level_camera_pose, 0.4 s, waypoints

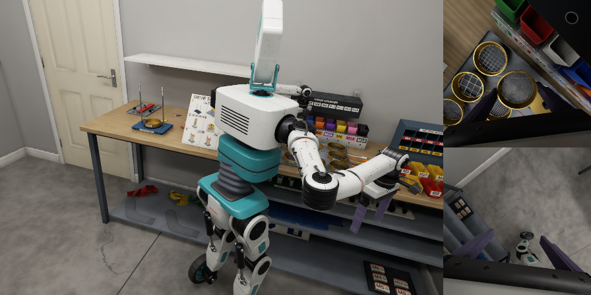R 552 637 724, 0 100 0, -86 0 -51, 128. L 515 670 1558, 0 100 1, 84 0 54, 105. Base. Camera 750, 3 46 89, 100 -7 0
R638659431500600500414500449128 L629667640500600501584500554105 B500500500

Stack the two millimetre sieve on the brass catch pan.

R638659431500600499414499449128 L619653634500600500585500553093
